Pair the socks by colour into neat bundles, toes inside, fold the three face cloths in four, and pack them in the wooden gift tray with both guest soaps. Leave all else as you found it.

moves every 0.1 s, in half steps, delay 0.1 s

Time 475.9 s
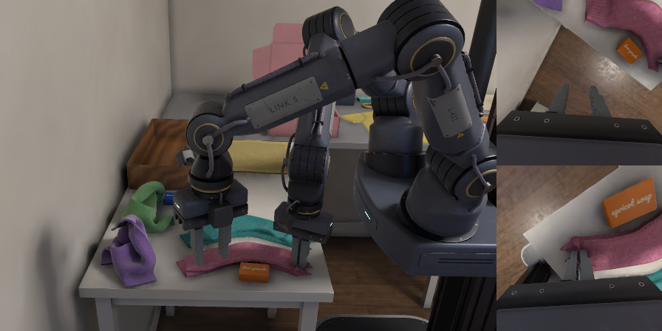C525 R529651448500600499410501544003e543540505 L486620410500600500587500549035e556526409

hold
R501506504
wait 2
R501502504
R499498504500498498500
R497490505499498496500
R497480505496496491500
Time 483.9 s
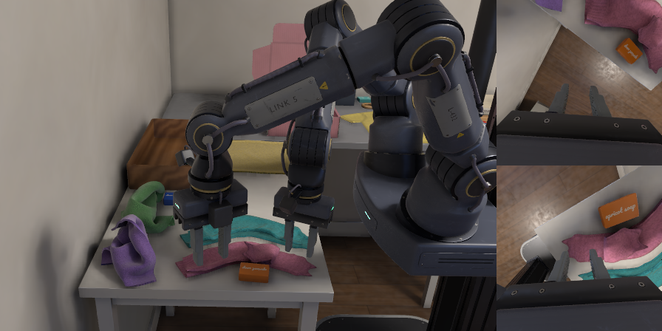C525 R529642447500600500408500539035e544536508 L486620410500600500587500549035e556525409

R504502503
R504508503
R505516503
R507522504
R507526504
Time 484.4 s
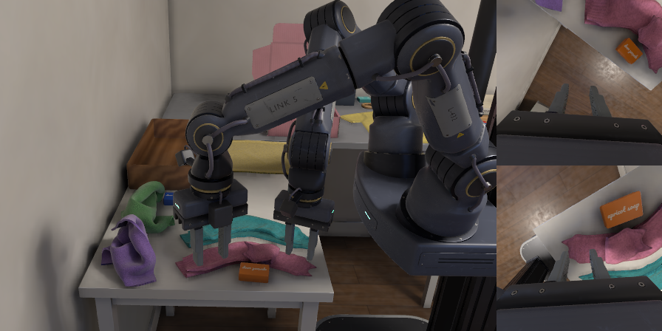C525 R529644447500600500408500539035e544537508 L486620410500600500587500549035e556525409

R507526504
R505520503
R505512503
hold
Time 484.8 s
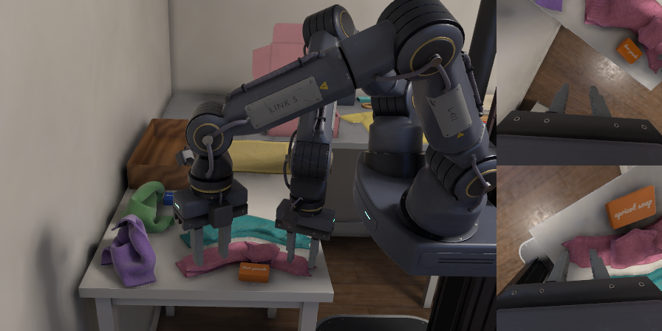C525 R530649448500600500408500539035e543539506 L486620410500600500587500549035e556525409

R502500500
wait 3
R502500502
R502504502
R502506502
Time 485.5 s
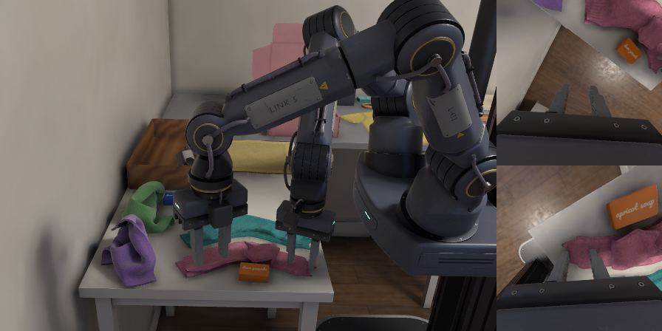C525 R530650447500600500408500539035e543540505 L486620410500600500587500549035e556525409

R502506500
R502504500
R502504502
R502504502
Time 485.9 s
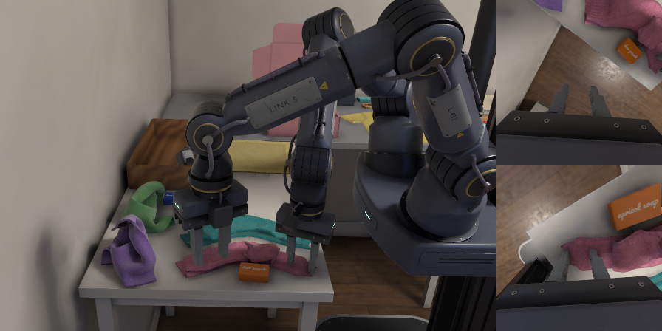C525 R530651447500600500408500539035e543540505 L486620410500600500587500549035e556525409

R502506502500500500495
R502506502
hold
hold
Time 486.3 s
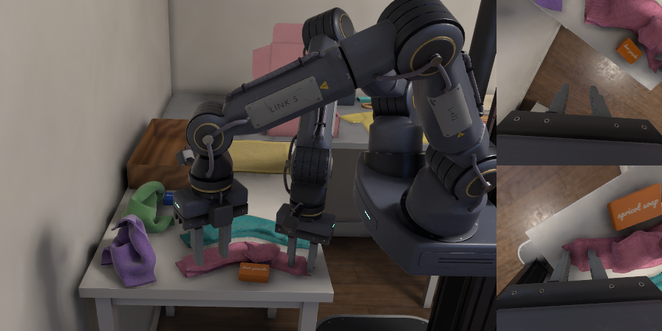C525 R530652447500600500408500539030e543541505 L486620410500600500587500549035e556525409

R504504503500500500495
R502504502
R499504504498500498495
R497504504
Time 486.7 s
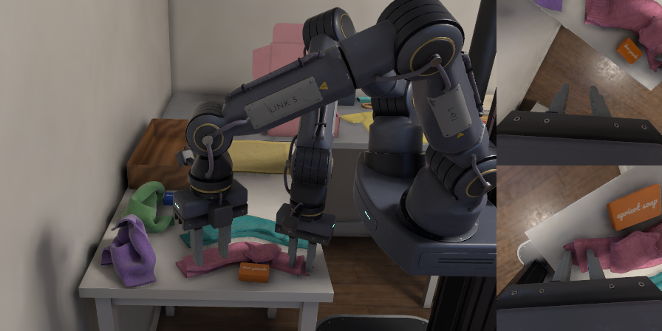C525 R530652447499600500408499539020e543540504 L486620410500600500587500549035e556526409

R497504505500500500495
R497504505
R497504505500500500496
R495504507
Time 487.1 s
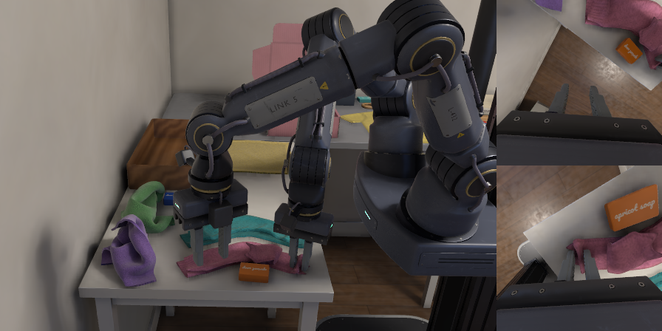C525 R529652448499600500408500539011e543541505 L486620410500600500587500549035e556526409

R495504507500500498495
R495504505500500500495
R497504505500500500500
R495504507
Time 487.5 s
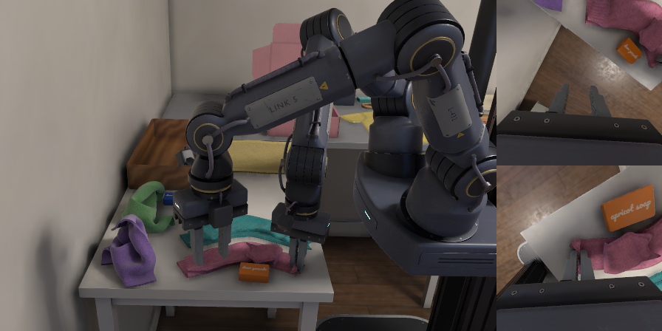C525 R528652448500600500408500539004e542541506 L486620410500600500587500549035e556526409

R493504507
R495504507
hold
R499504504
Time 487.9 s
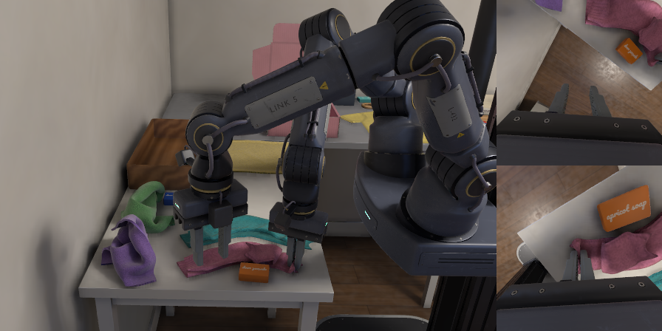C525 R527652449500600500408500539004e541541506 L486620410500600500587500549035e556526409

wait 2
R501502504500500498500
R499498504
R499490504497500495500
R497482504496498491500
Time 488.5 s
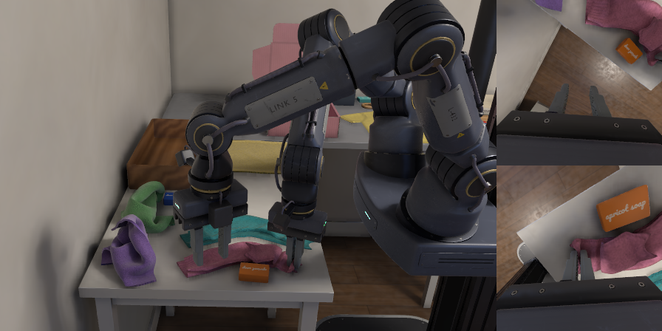C525 R527651449501600500408501539004e541541507 L486620410500600500587500549035e556526409

R495476505495498487500
R493474505495498483500
R491476506493496482500
R488478508494494480500
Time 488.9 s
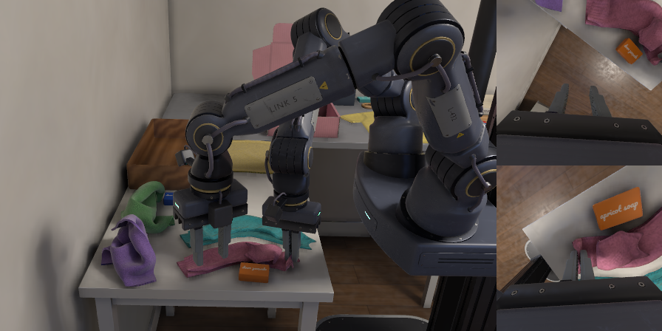C525 R525647450510599497408510537004e537542512 L486620410500600500587500549035e556525409

R486480507492494480500
R486482507492496480500
R484488509492494478500
R484492509492494478500
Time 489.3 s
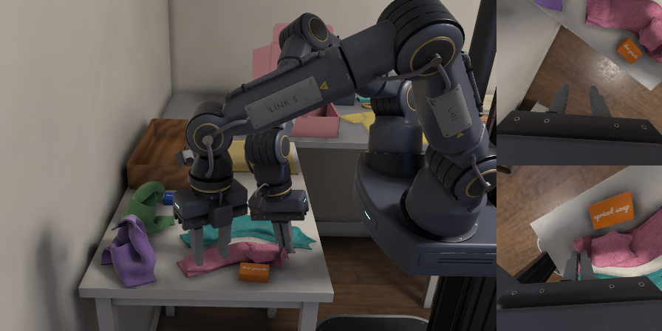C525 R522643451524597492409525533004e531546519 L486620410500600500587500549035e556525409

R482498509492492478500
R480498508492492478500
R480500508493492476500
R482498509492492478500
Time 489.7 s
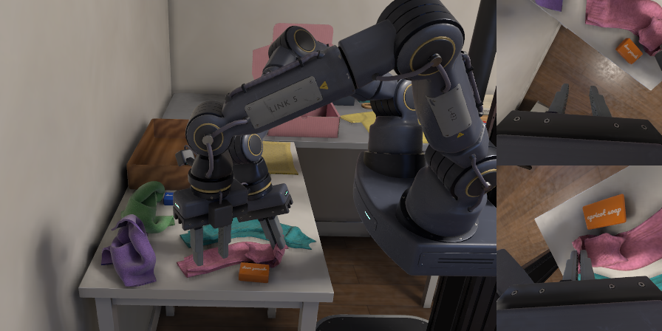C525 R518642452540591489413541526004e526555522 L486620410500600500587500549035e556525409

R484498507492492478500
R482500507494494478500
R482504507495494476500
R484508507496492479500
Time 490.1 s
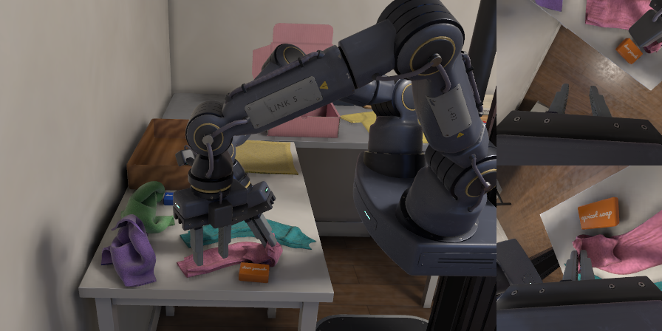C525 R514642453555583487420556519004e522565522 L486620410500600500587500549035e556525409

R487510504496492481500
R491510504497494483500
R495508505496496487500
R497504505498498491500
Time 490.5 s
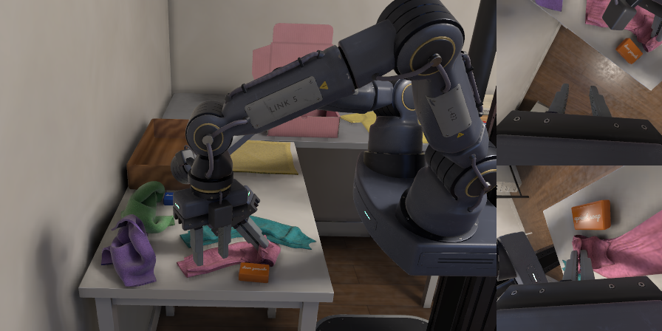C525 R511644454567573488428568514004e522578517 L486620410500600500587500549035e556525409

hold
hold
hold
hold
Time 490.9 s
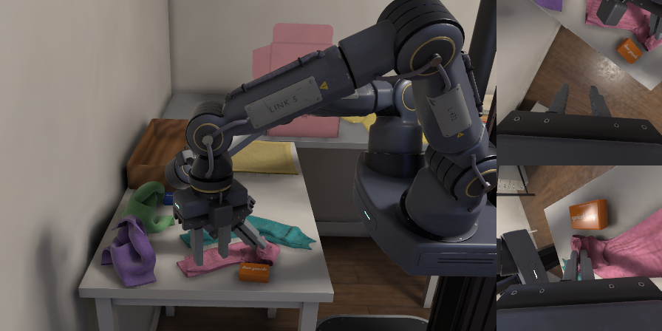C525 R510645455570571488431571512004e522581515 L486620410500600500587500549035e556525409

hold
R502498502500500500507
hold
hold
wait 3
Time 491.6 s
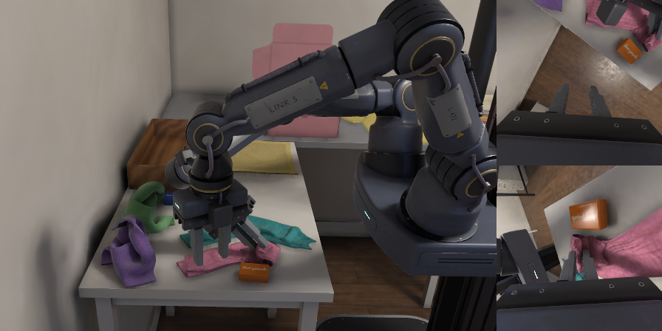C525 R510645455570571488431571512011e522581515 L486620410500600500587500549035e556525409

R504496501500500500509
R506494501
R507492504500500500508
R507492504
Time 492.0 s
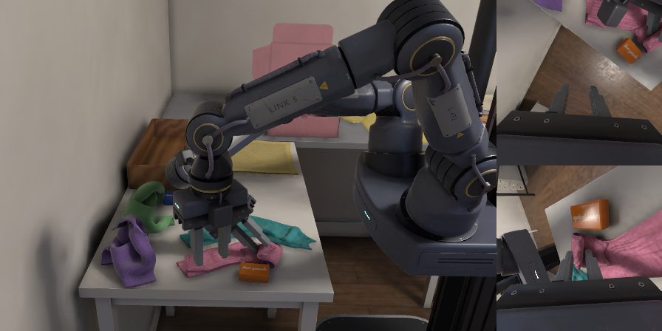C525 R510645454570570488431571513027e522581515 L486620410500600500587500549035e556525409

R507492504
R507492504
R504492503
R495494503500500502500
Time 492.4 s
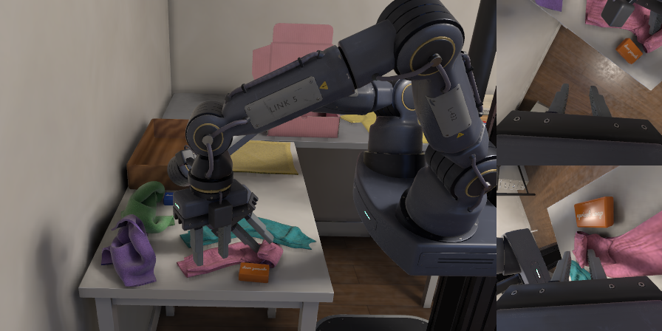C525 R512643455570570488431571513028e522579517 L486620410500600500587500549035e556525409

R485494505
R472492509501498504500
R469484510502500513504
R477470512504502521500
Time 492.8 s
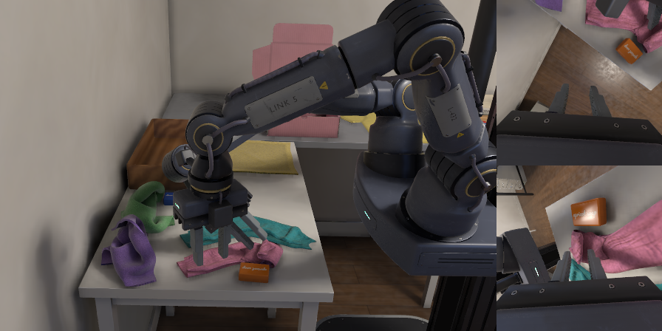C525 R507642456568572489429569513028e522580515 L486620410500600500587500549035e556525409

R485458511505504527508
R492458511506504532500
R500468510506506532511
R508482512508508532500
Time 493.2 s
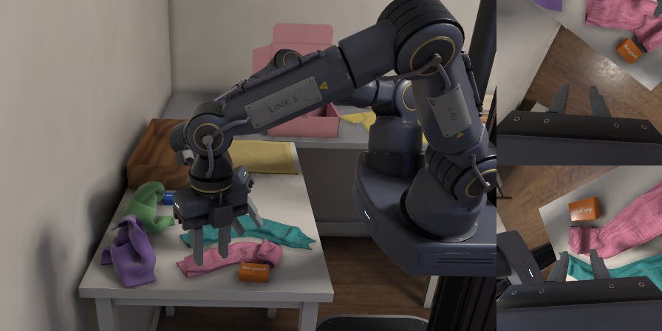C525 R504635458552585490417553517040e523566520 L486620410500600500587500549035e556525409

R518492514508510532504
R529496516508510530500
R537498518509512528503
R543498519507512526500e531438518
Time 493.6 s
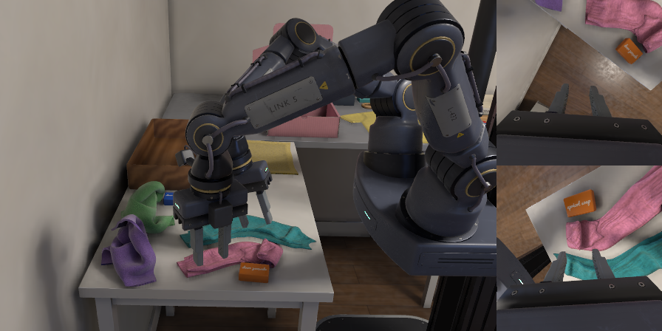C525 R508633460531595492409532526047e527550526 L486620410500600500587500549035e556525409

R549500522507512524503e534442515
R548502526508510522500
R546504526506510520500
R546510526507510518500
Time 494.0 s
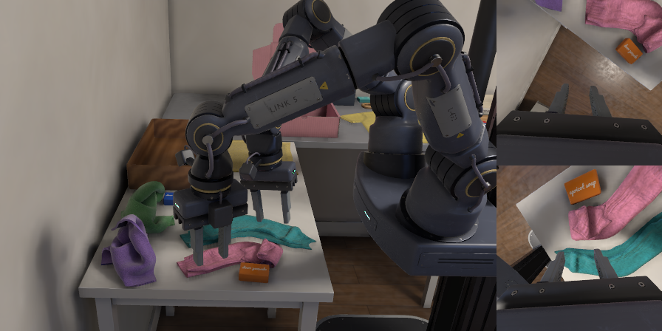C525 R517634465514599495407515534050e534537529 L486620410500600500587500549035e556526409

R545516528505510515503
R542522527505508513500
R540524524504506511500
R534524521504506509500
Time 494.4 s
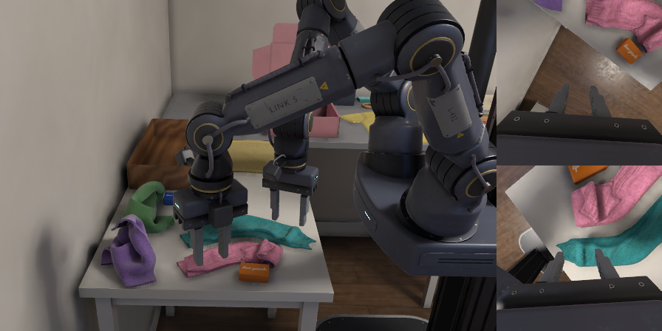C525 R526638470503600499409503541053e542529528 L486620410500600500587500549035e556526409

R527518518
R520512512502502502500
R511506506
hold
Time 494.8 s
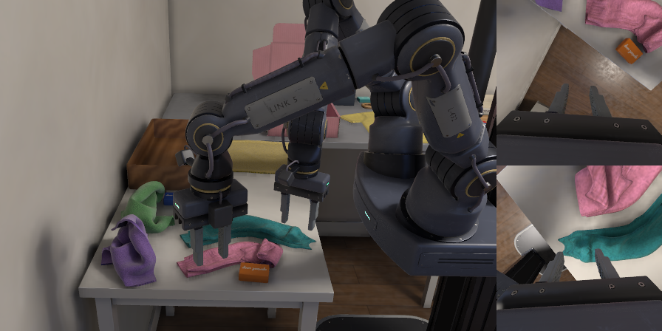C525 R531641473500600500410500543053e545527526 L486620410500600500587500549035e556526409

hold
R502498502
hold
R502500502
R502504500
R502512500
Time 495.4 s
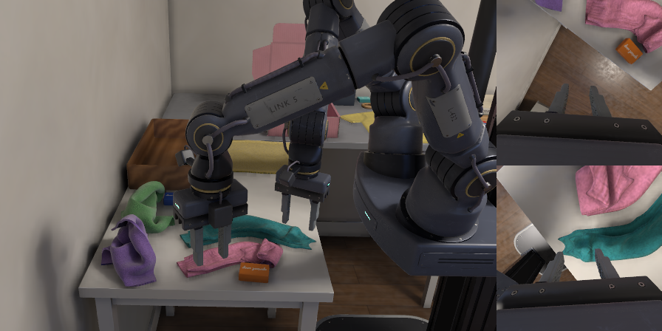C525 R531642473500600500410500543053e545527525 L486620410500600500587500549035e556526409

R502520500500502500500
R502524502
R502526502
R502520500498500500500
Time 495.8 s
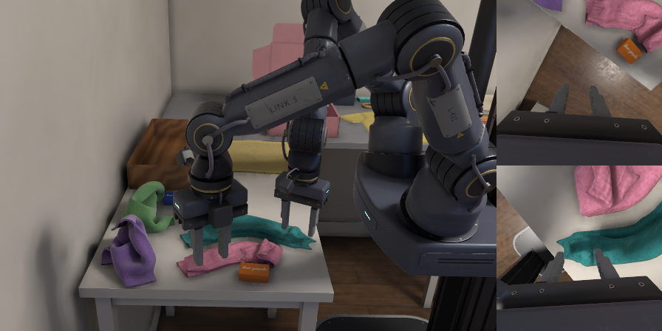C525 R531646473500600501410500544053e544528523 L486620410500600500587500549035e556526409

R502516500
R502508502
hold
hold
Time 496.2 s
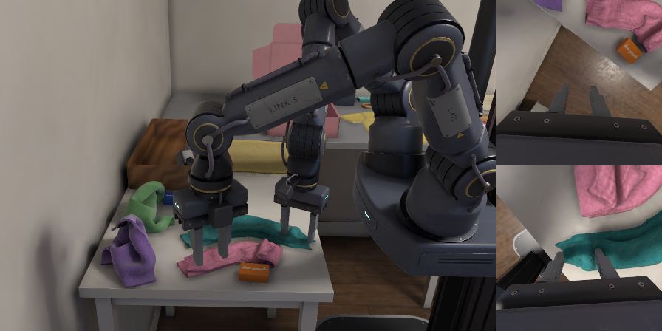C525 R531649473500600500410500544053e542530522 L486620410500600500587500549035e556526409

hold
R500500502
R500502502
R502504502
R502506500
R502506500
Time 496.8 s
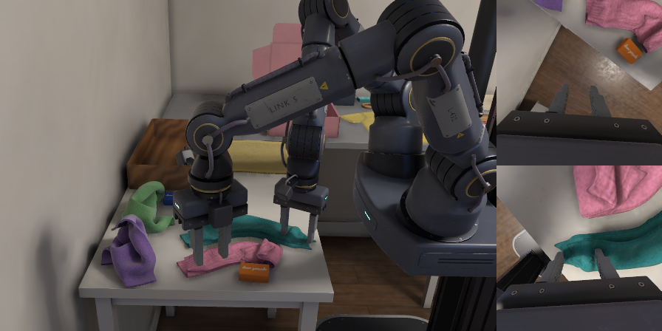C525 R531650473500600500410500544053e542531522 L486620410500600500587500549035e556526409

R502506502
R502504502
R504506503
R502506502500500500493
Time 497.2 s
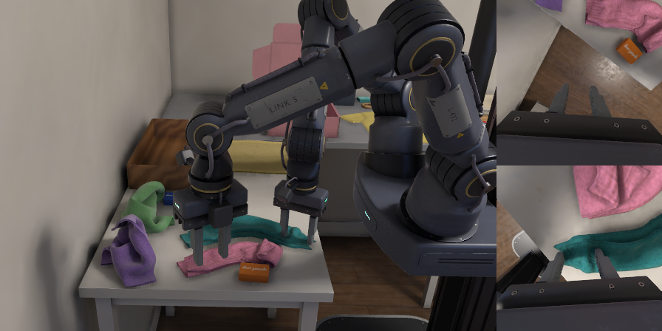C525 R531651473500600500410500544053e542531521 L486620410500600500587500549035e556526409

hold
hold
R502504502500500500504
hold
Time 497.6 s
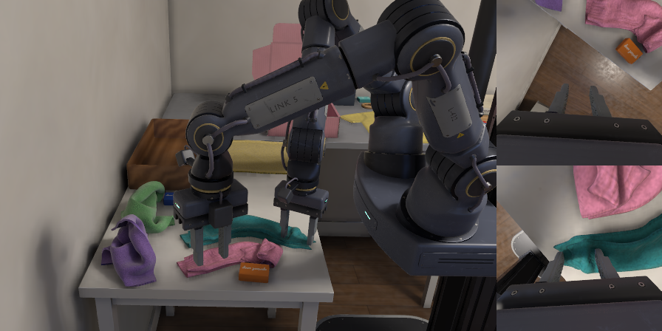C525 R531651473500600500410500544053e542531520 L486620410500600500587500549035e556526409

R506504501498500498500
R504504501498500498494
R500504502
R497504504500500498490
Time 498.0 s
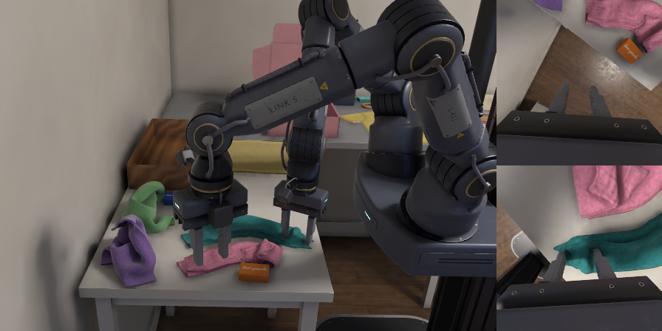C525 R531651473499600500410499544047e542531520 L486620410500600500587500549035e556526409

R497504505498500498490
R497504505498500500490
R497504505500500500491
R497504505500500498490
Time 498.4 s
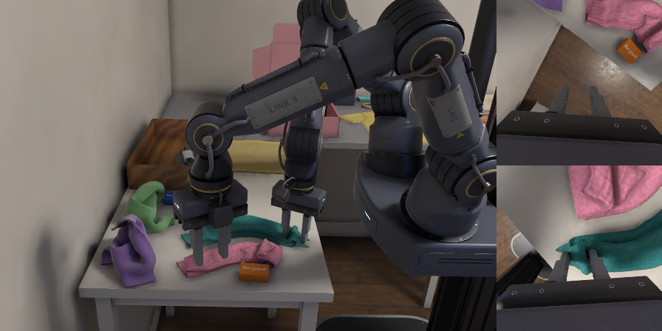C525 R529651473500600500410500544034e542532521 L486620410500600500587500549035e556526409

R497504505
R497506505498500498492
R495506507500500500500
R497504505500500500492
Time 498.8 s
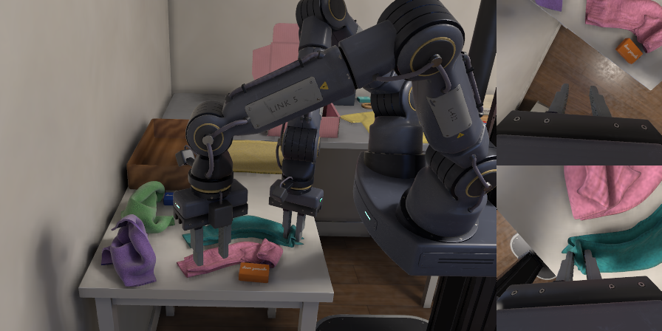C525 R528651474500600500410500544016e541532522 L486620410500600500587500549035e556526409

R495504507500500500492
R495504507
R492506509
R493504507
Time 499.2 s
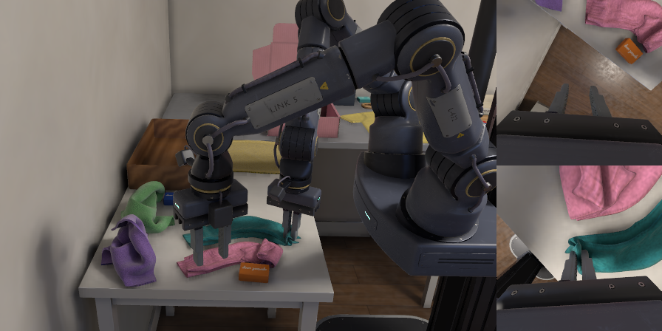C525 R527651474500600500410500544007e540532523 L486620410500600500587500549035e556526409

R497504505
hold
hold
R499502504500500498500
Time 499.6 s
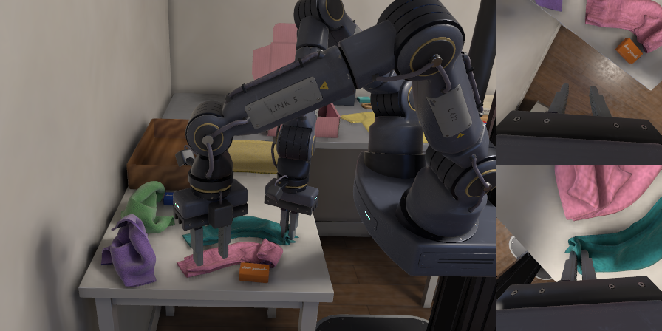C525 R526651475500600500410500544007e540532524 L486620410500600500587500549035e556526409

R499498504499498496500
R499490504497496493500
R497482505496496491500
R495476505495494487500
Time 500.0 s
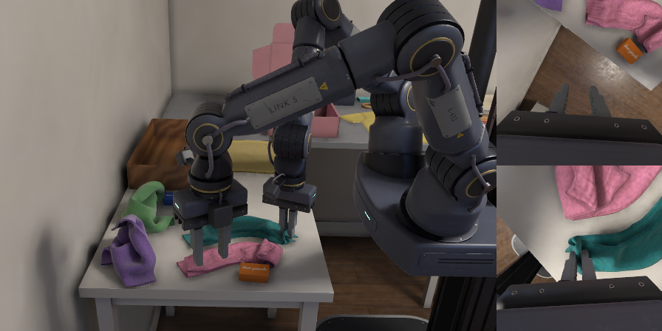C525 R525650475504600499410504542007e539533526 L486620410500600500587500549035e556526409

R493474507491492484500
R488474508489492482500
R486478509490492480500
R486482507492494480500
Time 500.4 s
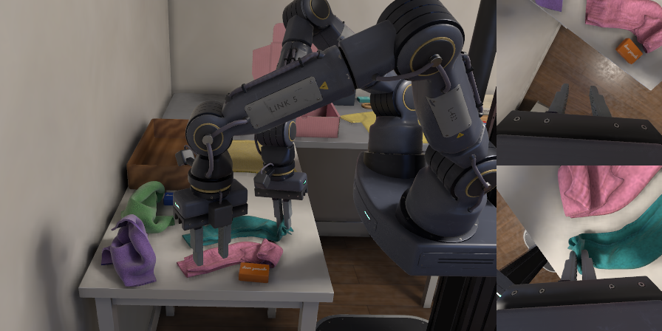C525 R523645476516599493409517537007e535535535 L486620410500600500587500549035e556526409

R489486506493494484500
R491492504494496489500
R495496505495498493500
R499496504
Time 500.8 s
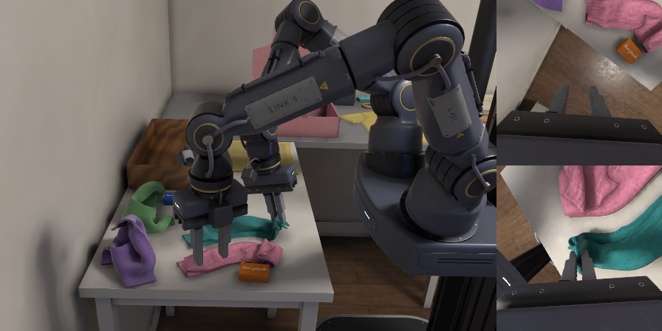C525 R520643477526596490410528533007e531540541 L486620410500600500587500549035e556526409

hold
R500498500500500500500
hold
hold
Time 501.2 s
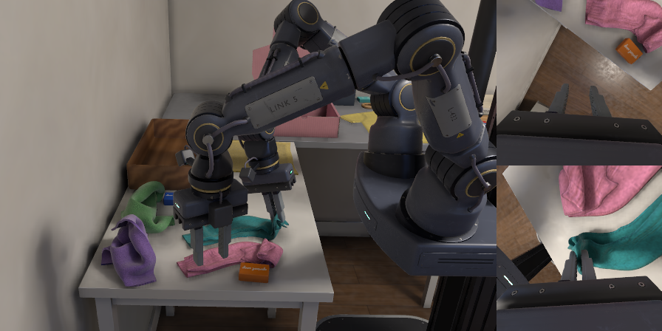C525 R520642478527596489410529533007e530540542 L486620410500600500587500549035e556526409

R501500504498498498500
R497500504499498496500
R493498505496496489500
R491498506495496485500
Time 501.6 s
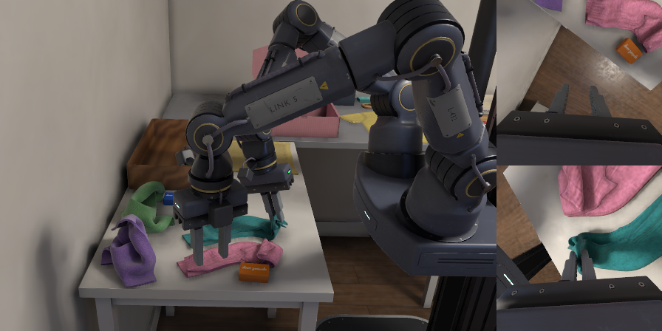C525 R519642478530595489411532531007e530541543 L486620410500600500587500549035e556526409

R486498509494494480500
R484498509492494478500
R484498509493494476500
R484500509493494476500
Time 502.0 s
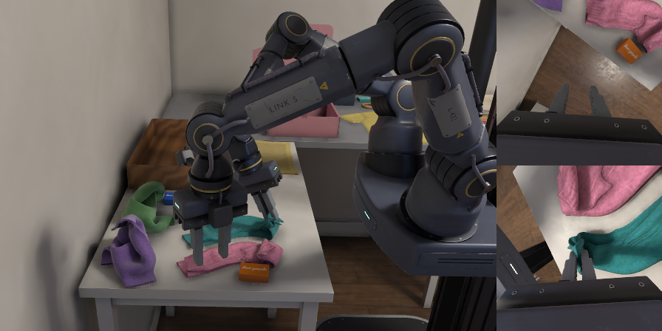C525 R516642479544589486415546526007e525548545 L486620410500600500587500549035e556526409

R484504509493494476500
R486506507493496476500
R486510507495496476500
R488514508494496478500
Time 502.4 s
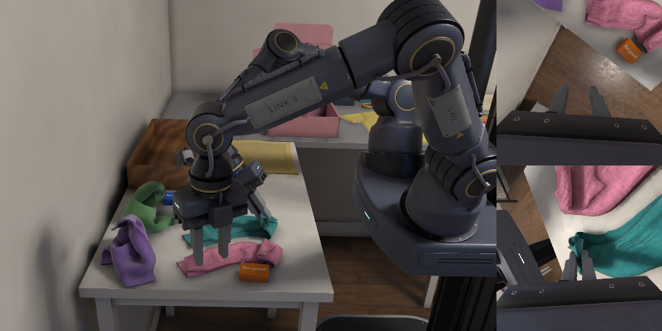C525 R513643481559579483424561520007e521559546 L486620410500600500587500549035e556526409

R489516506496496481500
R491514504497498483500
R495510503498498487500
R499508504499500494500
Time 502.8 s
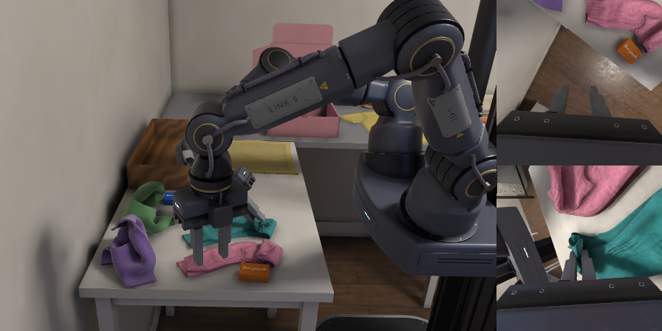C525 R510646482570570483432572517007e518570543 L486620410500600500587500549035e556526409

R502504502498500498500
R502500502500500500511
R502498502500500500500
hold
hold
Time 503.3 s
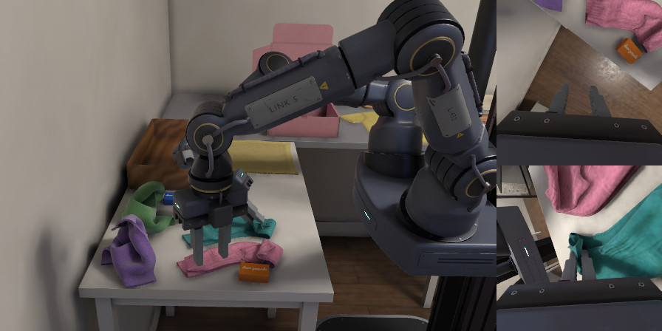C525 R510647482571568483434573516007e517572542 L486620410500600500587500549035e556526409

hold
hold
R502498500500500500512
R504494499
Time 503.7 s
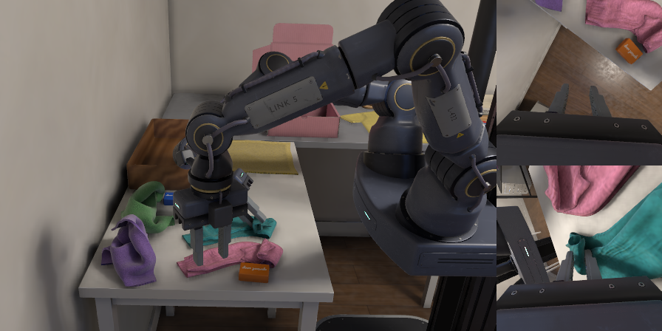C525 R510647482571568483434573516018e517572543 L486620410500600500587500549035e556526409

R506494499
R510490500
R512490500
R508492500
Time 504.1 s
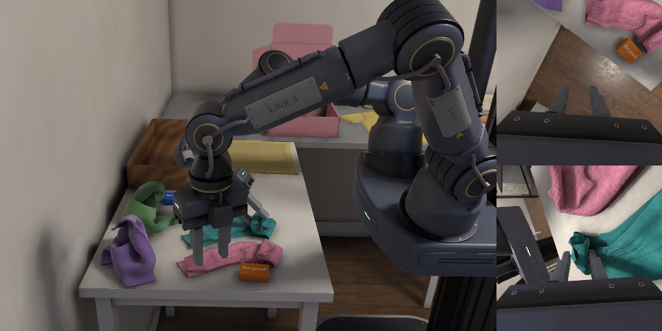C525 R511646482571568483434573517030e518571543 L486620410500600500587500549035e556526409

hold
hold
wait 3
R502500502499500504500
R502500502501500506505
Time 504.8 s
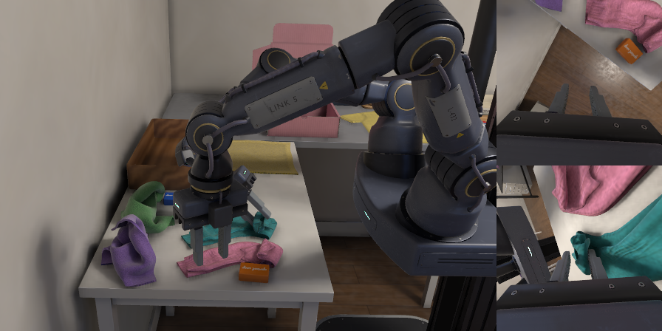C525 R512645481571568483434573517030e518570543 L486620410500600500587500549035e556526409

R500498502504500513500
R498498502504500519511
R498498502505500526500
R497500504507500528505
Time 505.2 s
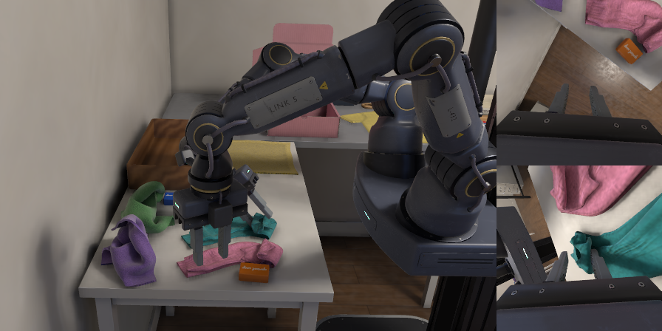C525 R511645481565574484428567518041e519566544 L486620410500600500587500549035e556526409

R496500501507500528500
R496500501507500528506
R498498502506500530500
R500498502506500530505
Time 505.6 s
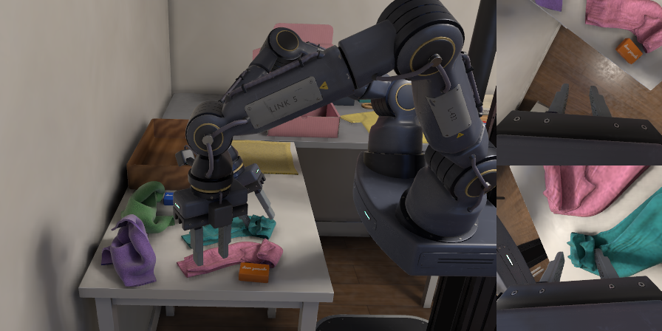C525 R510645481549586488416551521052e522556544 L486620410500600500587500549035e556526409

R502498502506500530500
R502500502507500528503
R500498500507500528500
R498500502509500528500
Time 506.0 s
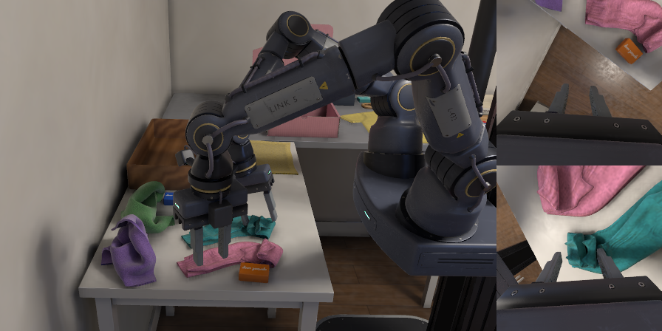C525 R510645482530595492408531522060e526547543 L486620410500600500587500549035e556526409

R497500504507500528500e520468484
R495500505507500528500
R489500506507500528500
R487502505507500528500
